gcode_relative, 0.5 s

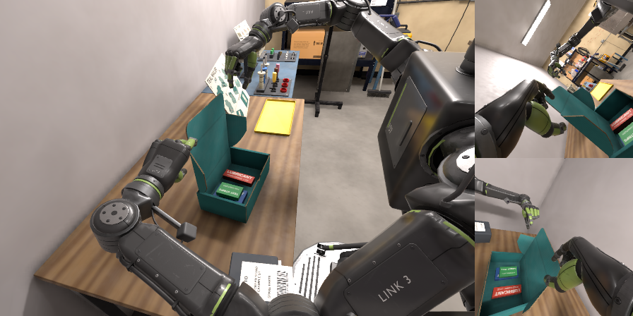R 514 -98 339, 9 32 -94, 54 78 32, 20, tips 15 22 125, 15 71 126, 7 43 74, -10 40 66, -22 39 59. L 542 178 263, 24 -78 -57, 20 62 -76, 37, tips 15 -10 125, 15 -82 125, 6 -43 74, -10 -40 66, -21 -39 60. Base. Camera 272 514 592, 30 -71 -63, -93 -35 -5

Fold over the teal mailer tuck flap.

T1 G91 G1 X29.0 Y22.9 Z5.0 A5.8 B11.3 C-14.8 S20.2
T2 G91 G1 X0.1 Y0.0 Z0.7 A-0.2 B0.1 C-0.2 S37.4
